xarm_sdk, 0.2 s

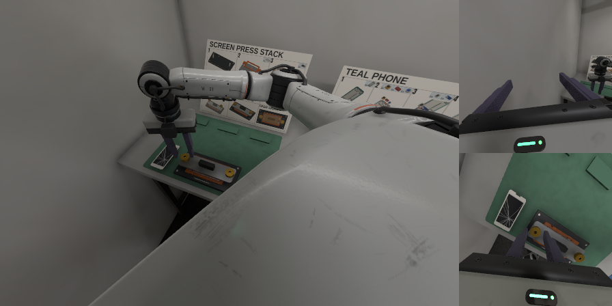R 479 -162 68, -1 -1 -100, -64 -77 1, 42. L 361 385 427, 91 -41 -11, -41 -91 0, 128. Base. Head -42 52. Camera 125 -50 506, 45 -41 -79, -68 -74 0
right.set_servo_cartesian([479.4, -161.8, 68.3, 179.5, 0.0, -40.0])
right.set_gripper_position(282)
left.set_servo_cartesian([360.9, 384.6, 426.6, -178.5, -83.5, -25.7])
left.set_gripper_position(850)
base.move(0.0, 0.0, 0.0)
head.move(-42.5, 52.4)

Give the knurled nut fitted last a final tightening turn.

right.set_servo_cartesian([479.8, -161.5, 54.0, 180.0, -0.3, -40.2])
left.set_servo_cartesian([360.9, 384.5, 426.7, -178.7, -83.6, -25.5])
base.move(0.2, -0.2, 0.0)
head.move(-42.4, 52.4)
